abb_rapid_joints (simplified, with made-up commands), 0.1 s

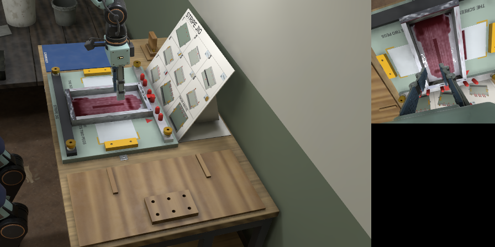R joints 7 31 1 110 0 35 -7, 504 -49 104, 6 1 -100, -1 100 1, 40. Torso joints 392. Base. Camera 251 -1200 943, 31 71 -63, 94 -31 12
MoveAbsJ [7.4,31.2,1.2,110.4,0.2,35.0,-7.2], v10, fine, tool0;
g_MoveTo 40.3;
Set_torso [392.1];
Set_base [0.0,0.0,0.0];

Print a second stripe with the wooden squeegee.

MoveAbsJ [1.1,31.8,1.1,108.4,0.0,32.9,-0.9], v400, fine, tool0;
g_MoveTo 76.3;
Set_base [0.0,-0.2,0.0];
